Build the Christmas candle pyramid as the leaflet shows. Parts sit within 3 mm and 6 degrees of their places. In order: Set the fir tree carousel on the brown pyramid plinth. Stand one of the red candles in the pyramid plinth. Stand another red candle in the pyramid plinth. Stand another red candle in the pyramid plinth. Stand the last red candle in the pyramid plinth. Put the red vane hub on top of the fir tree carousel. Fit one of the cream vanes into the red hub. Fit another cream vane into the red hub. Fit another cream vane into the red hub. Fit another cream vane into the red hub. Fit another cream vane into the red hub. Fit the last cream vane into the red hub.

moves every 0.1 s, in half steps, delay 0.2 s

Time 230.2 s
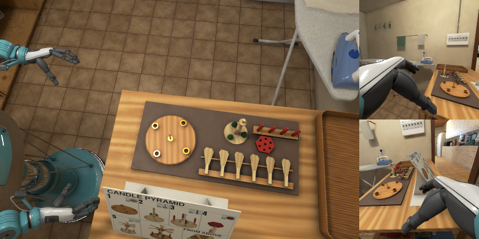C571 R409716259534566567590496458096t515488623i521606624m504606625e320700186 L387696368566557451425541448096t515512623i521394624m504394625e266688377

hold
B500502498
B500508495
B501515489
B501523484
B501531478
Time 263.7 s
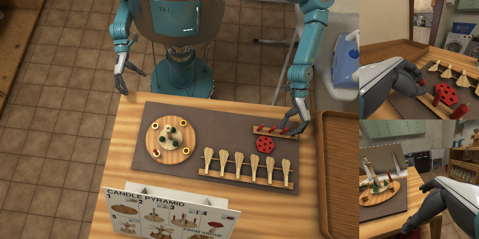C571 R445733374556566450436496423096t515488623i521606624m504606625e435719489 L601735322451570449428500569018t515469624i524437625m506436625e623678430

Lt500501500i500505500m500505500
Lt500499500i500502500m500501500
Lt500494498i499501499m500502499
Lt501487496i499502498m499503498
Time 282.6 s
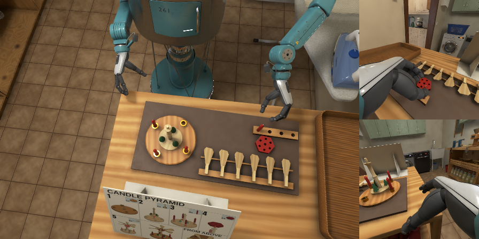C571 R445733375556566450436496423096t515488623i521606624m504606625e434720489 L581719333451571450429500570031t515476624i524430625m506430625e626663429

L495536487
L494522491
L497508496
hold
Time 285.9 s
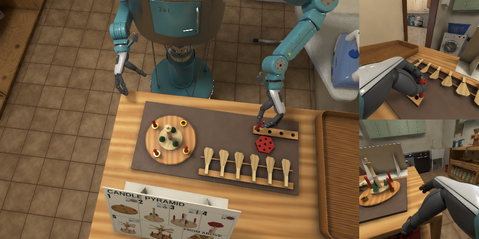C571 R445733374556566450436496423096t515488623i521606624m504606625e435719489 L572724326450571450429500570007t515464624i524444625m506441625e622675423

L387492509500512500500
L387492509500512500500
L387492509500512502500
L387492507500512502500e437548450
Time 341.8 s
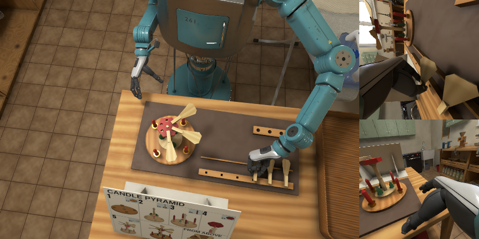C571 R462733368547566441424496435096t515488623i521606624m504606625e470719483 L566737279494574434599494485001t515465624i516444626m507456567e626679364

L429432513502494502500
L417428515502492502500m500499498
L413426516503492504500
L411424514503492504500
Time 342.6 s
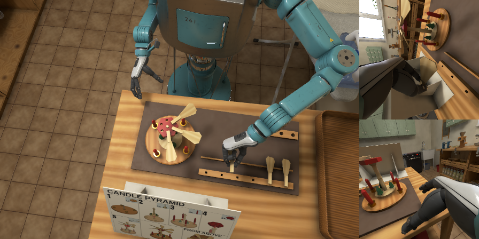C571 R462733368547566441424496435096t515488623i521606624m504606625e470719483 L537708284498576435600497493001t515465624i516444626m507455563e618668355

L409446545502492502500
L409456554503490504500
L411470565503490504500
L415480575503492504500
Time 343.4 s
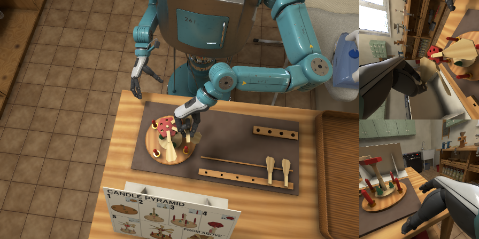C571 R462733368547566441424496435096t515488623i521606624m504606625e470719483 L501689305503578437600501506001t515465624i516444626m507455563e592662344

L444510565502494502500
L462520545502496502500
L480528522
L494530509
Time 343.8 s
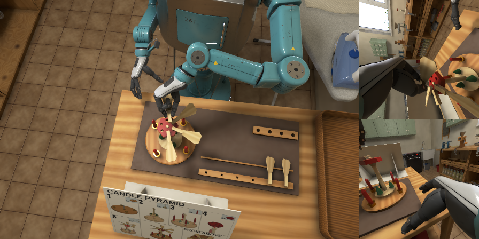C571 R462733368547566441424496435096t515488623i521606624m504606625e470720483 L485690324506578438599502513001t515465625i516444626m507455563e576663342

L498520502
L500508500
hold
hold
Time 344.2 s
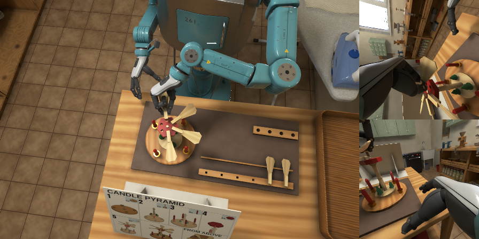C571 R462733368547566441424496435096t515488623i521606624m504606625e470720483 L482695327506579438599503513001t515465625i516444626m507455563e573666343

hold
L502504498502500502500
L501510496505500505500
L502510498
L500508500
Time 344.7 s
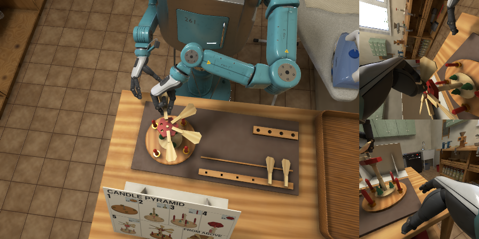C571 R462733368547566441424496435096t515488623i521606624m504606625e470720483 L482696327506579439599503513001t515465625i516444626m507455563e573667343

L500510500
L500514500
L500516500
L500516500
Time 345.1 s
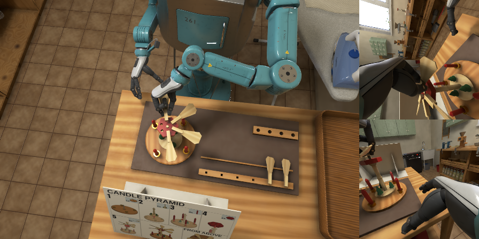C571 R462733368547566441424496435096t515488623i521606624m504606625e470720483 L482698327504580440599505513001t515465625i516444626m507455563e574669343

L500510500
L500504500
hold
hold
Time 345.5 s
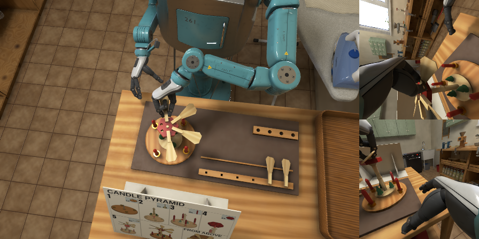C571 R462733368547566441424496435096t515488623i521606624m504606625e470720483 L482701327504580440599505513001t515465625i516444626m507455563e574670344

hold
L510500500500518500500
L520500500500540500500
L524498497500550500500
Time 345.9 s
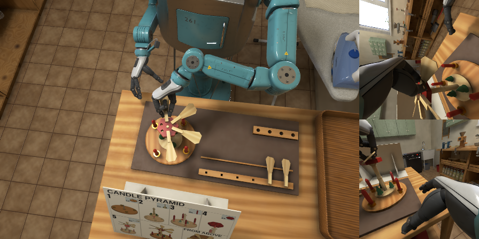C571 R462733368547566441424496435096t515488623i521606624m504606625e470720483 L482701327504580440599505513001t515465625i516444626m507455563e574671344

L524498495502550500500e568478502
L524500495502552500500e560470504
L523502493500552500500
L522500489500550500500
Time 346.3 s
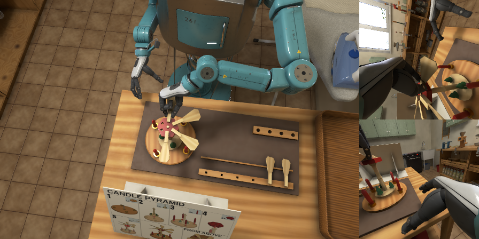C571 R462733368547566441424496435096t515488623i521606624m504606625e470720483 L486701327485580442598504481001t515465625i516444626m507455563e588668344

L521500485500550500500
L519500484500550500500
L517500484500550500500
L513500485500548500500
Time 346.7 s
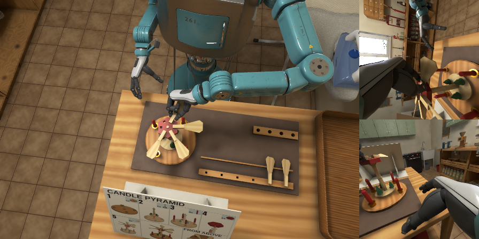C571 R462733368547566441424496435096t515488623i521606624m504606625e470719483 L490701325467580450586504450001t515465625i516444626m507455563e596663345

L510500488500542502500
L505500493500526500500
hold
hold
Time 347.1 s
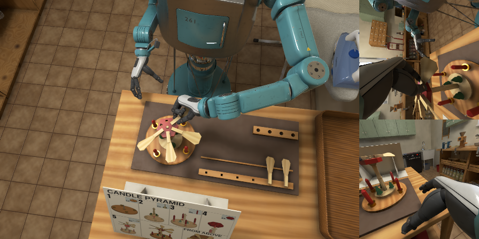C571 R462733368547566441424496435096t515488623i521606624m504606625e470719483 L493701322450580467561505421001t515465625i516444626m507455563e594668345

hold
Lt503487496i502513495
L500502500t501494498i501506498
Lt500501500i500499500
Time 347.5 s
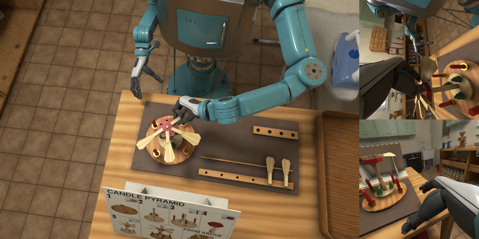C571 R462733368547566441424496435096t515488623i521606624m504606625e470719483 L493701322449580469558504418001t515465625i516444626m507455563e592668345

hold
Lt500502500i500498500
Lt500502500i500498500
Lt500504500i499496500
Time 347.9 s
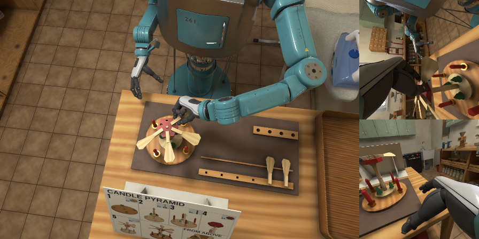C571 R462733368547566441424496435096t515488623i521606624m504606625e470719483 L493701322449580469558504418004t516467625i516442626m507455563e592668345

Lt500508500i499491500m500501505
Lt500506500m500501504
Li500495499m500501507
Lt500500499m500500503
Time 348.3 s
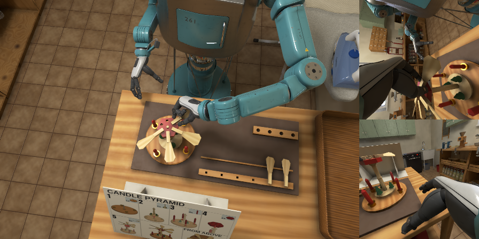C571 R462733368547566441424496435096t515488623i521606624m504606625e470719483 L493701322449580469558504418012t515472625i515436626m507455565e592668345

L503484504t500499500m500502505
L507460505m499501504
L519446504500498500500
L533446501500494500500m500500502
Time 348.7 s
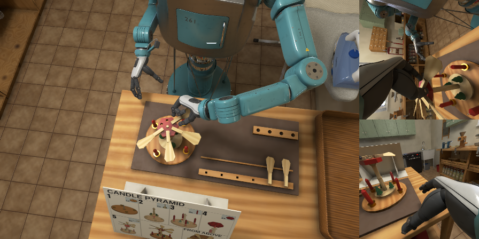C571 R462733368547566441424496435096t515488623i521606624m504606625e470719483 L493700322449580469558504418014t515474624i516433625m507456569e593667345

L562468493498488500500m500499502e562478514
L593496485498482500500e590490528
L612514479496478499500e598500541
L616518478496476499500t500501500e598502551
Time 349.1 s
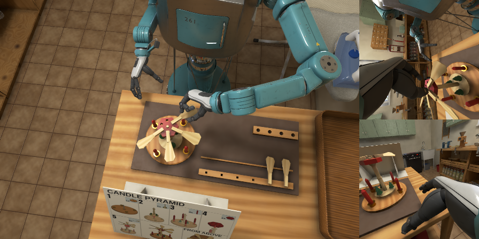C571 R462733368547566441424496435096t515488623i521606624m504606625e470720483 L503690321452580464563504422013t515473625i516433625m506457573e601662346

L614520478496474499500e591500557
L614520478498474498500i500499500e582498559
L614520476496476499500e574498562
L614522476496476499500e566496564
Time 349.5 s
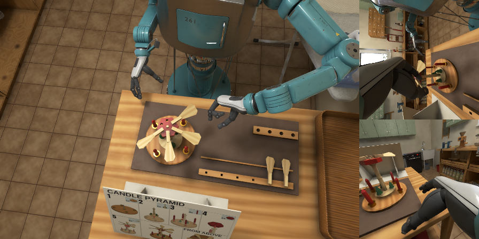C571 R462733368547566441424496435096t515488623i521606624m504606625e470720483 L529694316460579453576501435014t515474625i516433625m506456574e622662356

L610524469496474499500e553494558
L606528462495474497500
L598536451495474497500
L587544439496474499500
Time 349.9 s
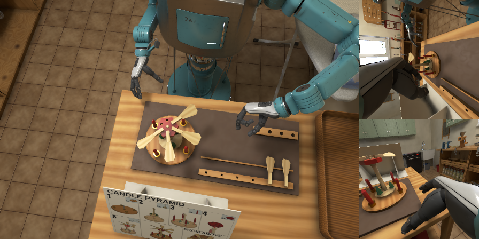C571 R462733368547566441424496435096t515488623i521606624m504606625e470720483 L550698311468578446586499449015t515474625i516432625m506456574e637662370

L575550427496474499500
L565556419496474499500
L555566419496476499500
L545574423495478497500
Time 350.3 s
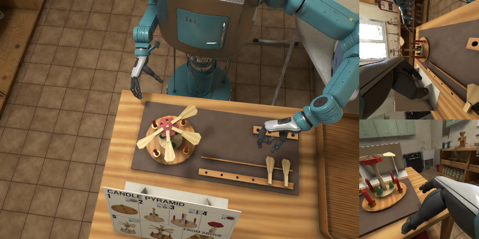C571 R462733368547566441424496435096t515488623i521606624m504606625e470719483 L572709295482576437595497468015t515474625i516432625m506456574e640663375

L533580440498482498500e472530473
L520584459498488498500e473532477
L509574476498494498500e476532484
L502556489
